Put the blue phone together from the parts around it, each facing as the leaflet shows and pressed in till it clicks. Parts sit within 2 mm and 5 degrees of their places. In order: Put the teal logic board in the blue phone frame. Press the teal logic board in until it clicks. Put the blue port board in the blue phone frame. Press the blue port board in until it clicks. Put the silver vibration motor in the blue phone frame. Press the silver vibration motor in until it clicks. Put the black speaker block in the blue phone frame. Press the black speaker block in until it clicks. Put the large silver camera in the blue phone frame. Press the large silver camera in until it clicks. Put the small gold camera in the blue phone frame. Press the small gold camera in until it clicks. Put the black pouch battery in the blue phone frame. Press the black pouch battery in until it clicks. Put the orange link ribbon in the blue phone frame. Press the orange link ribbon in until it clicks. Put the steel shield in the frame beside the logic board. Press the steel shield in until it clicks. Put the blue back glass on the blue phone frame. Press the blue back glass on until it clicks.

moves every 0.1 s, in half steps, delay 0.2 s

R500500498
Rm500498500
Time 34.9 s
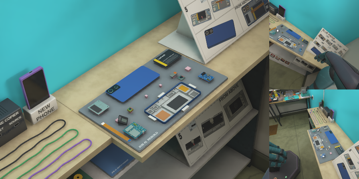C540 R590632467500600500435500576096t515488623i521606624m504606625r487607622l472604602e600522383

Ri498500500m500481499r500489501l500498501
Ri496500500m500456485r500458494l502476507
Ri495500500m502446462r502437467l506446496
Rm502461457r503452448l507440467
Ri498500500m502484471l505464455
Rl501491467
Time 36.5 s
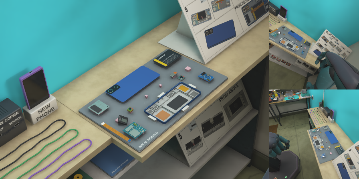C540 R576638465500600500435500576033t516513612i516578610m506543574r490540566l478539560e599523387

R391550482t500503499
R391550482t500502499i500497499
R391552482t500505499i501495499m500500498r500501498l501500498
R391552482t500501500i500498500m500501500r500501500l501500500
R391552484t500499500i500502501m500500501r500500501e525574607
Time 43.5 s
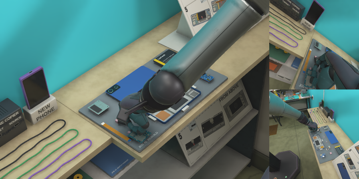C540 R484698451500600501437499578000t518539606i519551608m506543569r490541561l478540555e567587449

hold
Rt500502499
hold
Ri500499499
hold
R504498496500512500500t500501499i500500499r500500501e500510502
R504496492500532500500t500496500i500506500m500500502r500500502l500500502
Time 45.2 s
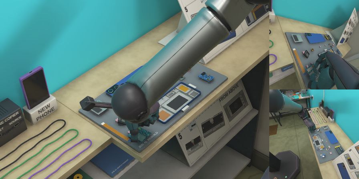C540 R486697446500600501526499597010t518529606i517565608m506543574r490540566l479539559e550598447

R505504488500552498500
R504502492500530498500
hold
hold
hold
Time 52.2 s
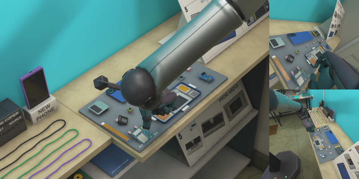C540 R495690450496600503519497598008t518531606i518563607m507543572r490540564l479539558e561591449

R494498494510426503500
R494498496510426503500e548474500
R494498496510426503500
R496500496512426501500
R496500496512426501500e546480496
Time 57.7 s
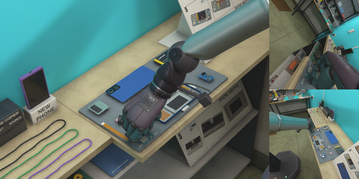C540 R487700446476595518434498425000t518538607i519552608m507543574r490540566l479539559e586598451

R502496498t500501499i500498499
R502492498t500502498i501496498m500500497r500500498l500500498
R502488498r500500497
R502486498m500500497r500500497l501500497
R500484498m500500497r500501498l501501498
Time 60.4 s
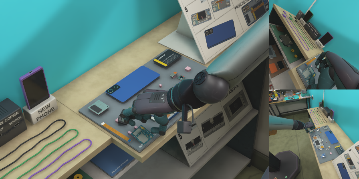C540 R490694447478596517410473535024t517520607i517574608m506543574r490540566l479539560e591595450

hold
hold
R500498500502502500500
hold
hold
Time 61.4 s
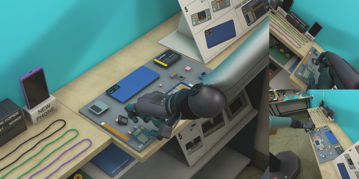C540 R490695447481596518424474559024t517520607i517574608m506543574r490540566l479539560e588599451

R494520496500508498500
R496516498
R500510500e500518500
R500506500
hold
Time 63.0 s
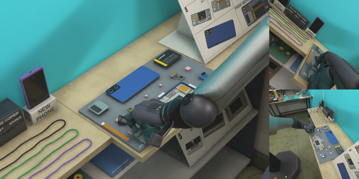C540 R488700447483597519427475563012t517527607i518563608m506543574r490540566l479539560e584604451

Rt500504500i501494500
Rt500504500i501494500
Rt500504499i500494499
Rt500504499i500495499
Rt500503500
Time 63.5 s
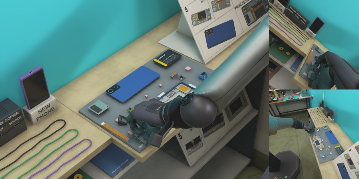C540 R488700447483597519427475563000t517534606i519554608m506543574r490540566l479539560e584604451

Rt500503500
Rt500504500
Rt500504500i500499500
R502496498t500504500
R502492498t500505500
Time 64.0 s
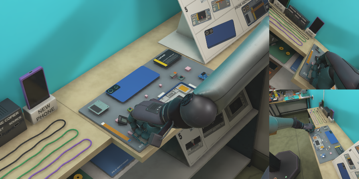C540 R488700447483597519427475563000t517539607i519552608m506543574r490540566l479539560e584604451

R502486498t501502498i501497498m500501499r500500499l500500499
R502482498t501502498i501496498m500500497r500500497l500500498
R502484498l500500497
Rt500502499m500500497r500500497
Rm500500497r500501498l500501498
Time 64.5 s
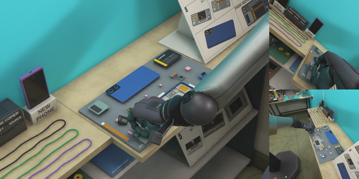C540 R489698447483597519427475563000t518540606i520551608m506543572r490540564l479539558e584602451

Rr500501498l500501498
hold
Rt500502499i500498499
Rt500497500i499504500m500500501r500500501l501500501
Rt499488501i498515500m500500502r500500502l501499503
Rt499482501i498520500m500500505r499501503l500499504
Rt499484500i498518500r500500502
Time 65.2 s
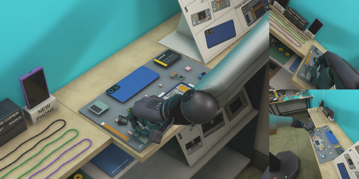C540 R489697447483597519427475563000t517538606i519554608m506543569r490541562l479540556e584602451

Ri499509500r500500502
hold
Rr500499501
R500496500r500499501
R500484500
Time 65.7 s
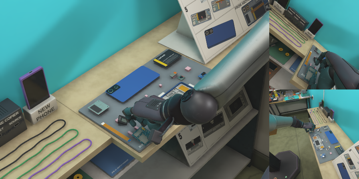C540 R489697447483597519427475563024t516520607i517574608m506543574r490541565l478539559e584602451

R502472500498500498500
R516470499487500489500
R528478501477500479500e492410490
R534486502471500475500e481402485
R530492502473500475500e475410483
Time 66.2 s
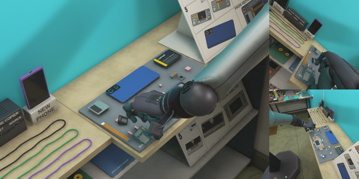C540 R491693447489599513425483564024t516520606i517574608m506543574r490540566l478539559e583592451

R520494501481500485500e475438485
Re488470493
hold
hold
hold
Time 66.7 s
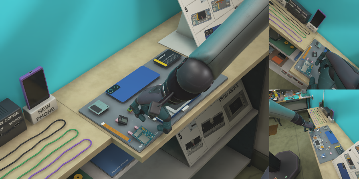C540 R495692447500600500424500566024t516520606i517574608m506543574r490540566l478539559e580580448

R496500496502524502500t501505500i500495500
R492498496504550504500
R488498495506568508500i501495500e465556514
R488498497506574510500t500502500i500497500e457562512
R486500495505576512500t500502500i500498500e446564509
R486500497505576512500t500502500e438556505
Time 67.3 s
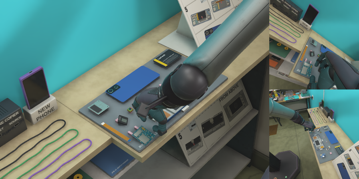C540 R493692447496600503452496588016t517525606i517568608m506543574r490540566l478539559e575588450

R486500497505576512500t500500499i501497499m500500499r500500499e436558501
R488498497503576512500t500501500i500499500m500500501r499500500e442554499
R488500497503576514500m500500501e442556495
R488500497501574514500r500500501e448554495
R486502497501574516500i500501500e451558490
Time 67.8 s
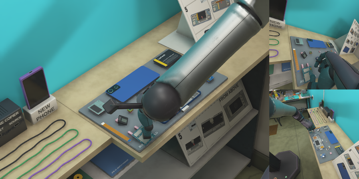C540 R490692447489599509510492599013t517527606i517566608m506543574r490540566l478539559e563600450

R486506497499572516500
R490518497499562514500
R494530496499546510500
R498524498500528506500
hold
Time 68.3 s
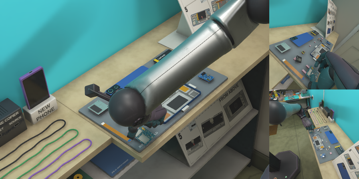C540 R487694446485598515555496583013t517528607i517567608m506543575r490540566l478539559e554612448

hold
hold
R502504504500502504500
R504510508502504508500
R505514510
R502512506
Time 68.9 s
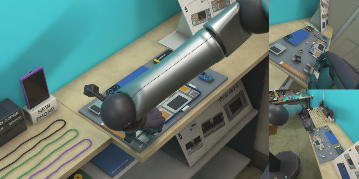C540 R487697447483597517563498577013t517528607i517567608m506543575r490540566l478539559e554614448

R500508504
R500506502
hold
hold
hold
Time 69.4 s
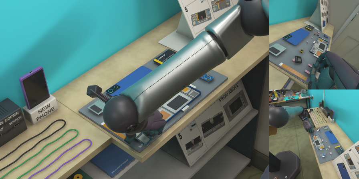C540 R486700448481597517564498577013t517528607i517567608m506543575r490540566l478539559e554615448

Rt500505500i500495500
hold
Ri501495500
Ri500499500
hold
Rt501501500
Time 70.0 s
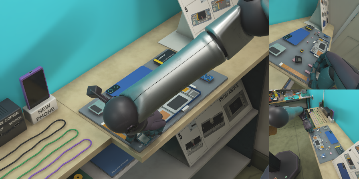C540 R486700448481597517564498577005t517533607i518562608m506543574r490540566l478539559e554615448

Rt501503500
Rt500503500
Rt500503500
hold
hold
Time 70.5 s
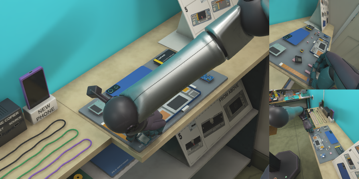C540 R486700448481597517564498577002t518537607i518563608m506543574r490540566l478539559e554615448

Rt500501500
Rt500498499i501497499m500500499r500500499
Rt500501500i501495500m500501500r500501500
Rt500502500i501495500
Ri500495500
Ri500495500
Rt500501500i501495500
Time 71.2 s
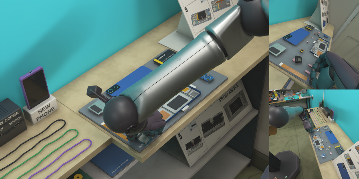C540 R486700448481597517564498577000t518538606i519558608m506544574r490541566l478539559e554615448

Rt500501500i501495500
Rt500503500
Rt500504500
R502496498t500501499i500498499m500500499r500500499
R502492498t500502498i500496498m500500497r500500497l501500498
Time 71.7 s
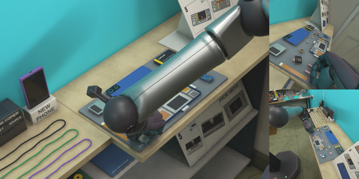C540 R486700448481597517564498577000t518540607i519552609m506544574r490541566l478539559e554615448

R502488498
R502486500m500500497r500500497l500500497
R502486500m500500497r500500497
R502486500l500501498
R502490500m500500498r500501499
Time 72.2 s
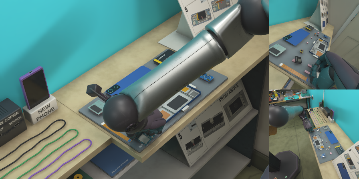C540 R486698448481597517564498577000t517540606i519551608m506544570r490541562l479539556e554614448

Rr500501499
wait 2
Rt500501499i500499498
Rt500496500i499506499m500500502r500500502l500500502
Rt500490500i498513500
Rt500489501i498514500m500500502
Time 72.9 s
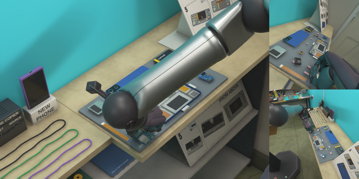C540 R486697448481597517564498577000t517539606i519551608m506544568r490541561l479540555e554613448

Rt500491501m500500502r500500502l500500502
Rt500496500m500500502
Rm500500503r500500502
Rl500499501
R500490498r500499501e504502502
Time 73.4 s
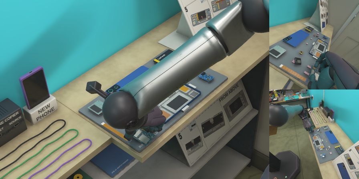C540 R486697448481597517564498577013t517527607i517566607m506544572r490541564l478540558e554613448

R500476498
R500468492494500494500r500499501l501500501
R499472480483500483500
R496480470475500475500e464470492
R496490466473500471500e449464487
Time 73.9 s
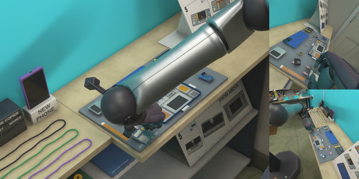C540 R486692446487599512564499577013t517527606i517567607m506544574r490540566l479539560e554612448

R497494472479500477500e457464488
R499498484487500487500
hold
hold
hold
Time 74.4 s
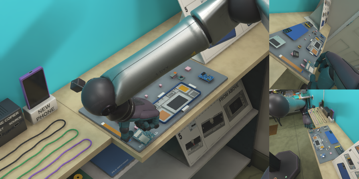C540 R486691441500600500564500577013t517527606i517567607m506544574r490540566l479539560e547606446

hold
hold
hold
R504500502
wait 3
R512500503517494517500t500501500
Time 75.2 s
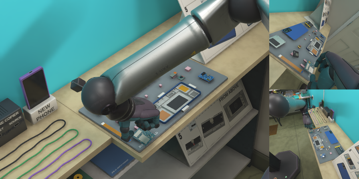C540 R486692441500600500564500577013t517527606i517567607m506544574r490540566l479539560e547606446

R522506507530488533500t500503499i500498499m500500499r500500499l500500498
R524520507530488535500t500501500i500500501m500500501r499500500l500499500
R516532503517492523500t500502499i500498499m500500499r500500499l500500499
R508530500509496512500i500498500m500500498r500501498l500500498
Rt500499500i500500501m500500501r500500501l500500501
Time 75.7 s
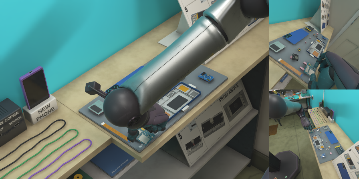C540 R489695443482597514559499581011t517529606i517566608m506544574r490540566l479539559e553605448

Rt500501500i500498500m500500501r499500500l501500500
Rt500500501i500499500m500500502r500500501l500500501
R502498500
R502500500r500500501
R502506504500502496500
R504514508500502494500e496518498
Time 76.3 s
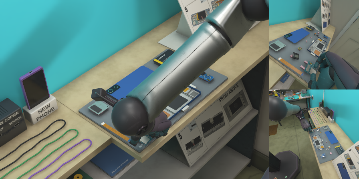C540 R489697443480597516558499581009t517530606i518564608m506544574r490540566l478539559e553606448

R504518508e496518498
R502516504
R500512502
hold
hold
